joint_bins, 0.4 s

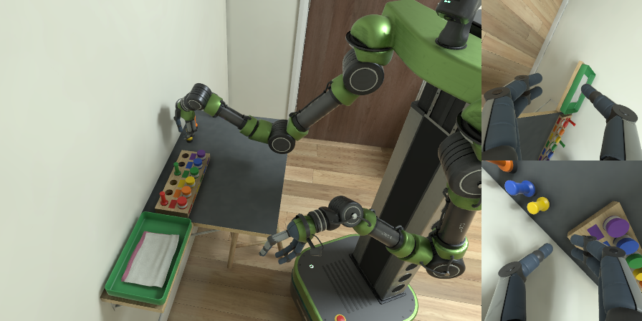R joints 30 31 90 -22 -77 -147, 611 -571 112, 14 -8 -99, -42 90 -14, 27, tips 0 -23 146, 12 22 147, -12 22 147. L joints -28 -17 139 -41 -46 -146, 499 109 162, 71 0 -71, 71 0 71, 60, tips 0 39 145, 12 -38 146, -12 -38 147. Torso joints 506. Base. Camera 764 595 1045, -24 -68 -69, -95 33 0

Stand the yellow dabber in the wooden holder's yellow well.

144 129 120 140 141 116 55 128 128 128 128 128 128 128 128 128 128 128 128 128 128 128 121 128 128 128 128 128 128 128 128 128 128 128 128 128
